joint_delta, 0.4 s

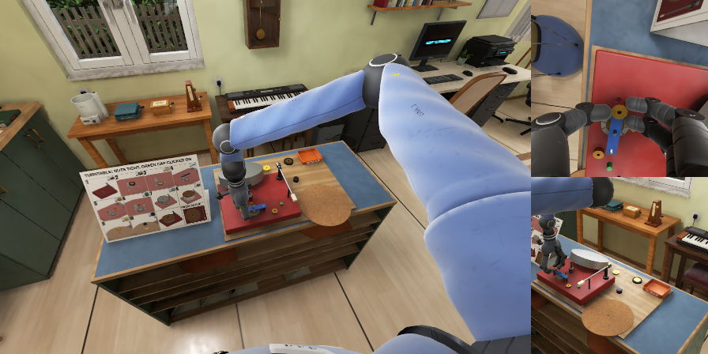R joints 91 16 -112 106 -71 -7 164, 659 20 949, 3 -4 -100, 96 27 2, 20, tips 0 -24 159, 15 18 161, -15 19 160. Torso joints 862. Base. Head -7 46. Camera 138 -13 1679, 69 -8 -72, -12 -99 0

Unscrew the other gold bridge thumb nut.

R500500500499500500500496t500497500i500496500m500491500 B500500500
